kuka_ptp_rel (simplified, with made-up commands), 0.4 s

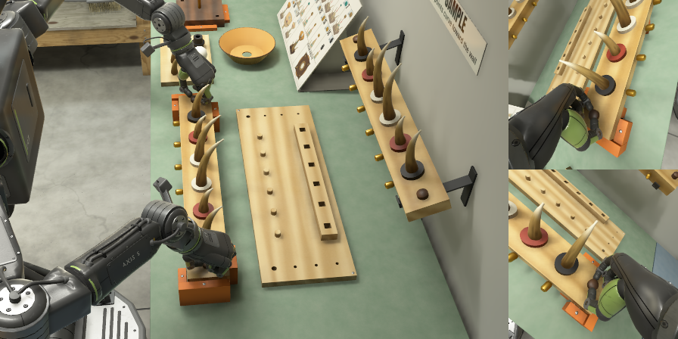R joints 85 71 -95 119 69 -56 45, 441 -258 48, -15 10 -98, 97 19 -13, 8, tips 18 32 106, 18 65 108, 6 45 62, -10 43 56, -22 42 51. L joints 109 71 -121 112 90 -46 -1, 444 291 50, -9 10 -99, -76 64 13, 7, tips 18 -33 106, 18 -65 108, 6 -45 63, -10 -43 56, -22 -42 51. Torso joints 400. Base. Camera 420 -1076 1089, 10 72 -69, 99 -12 2

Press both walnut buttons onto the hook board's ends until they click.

R: GRIP(13.7)
R: SET_thumb({thumb_x -0.1, thumb_y -7.3, thumb_z 1.2})
R: SET_index({index_x -0.7, index_y 7.8, index_z 1.6})
L: GRIP(13.3)
L: SET_thumb({thumb_x -0.1, thumb_y 7.3, thumb_z 1.3})
L: SET_index({index_x -0.2, index_y -7.0, index_z 1.0})
